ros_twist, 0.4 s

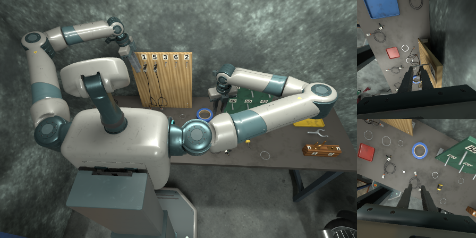R 411 -361 292, 6 1 -100, 27 -96 0, 30. L 635 90 387, 2 -22 -97, 100 0 2, 22. Base. Camera -282 -230 1131, 60 7 -80, 6 -100 -5

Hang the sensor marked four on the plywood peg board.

right_twist: {linear: {x: 0.024, y: 0.147, z: -0.076}, angular: {x: 0.19, y: -0.24, z: 1.38}}
right_gripper: {position: 0.030}
left_twist: {linear: {x: -0.177, y: 0.040, z: 0.014}, angular: {x: 0.03, y: 0.01, z: -0.22}}
left_gripper: {position: 0.030}
cmd_vel: {linear: {x: 0.000, y: 0.000}, angular: {z: 0.000}}
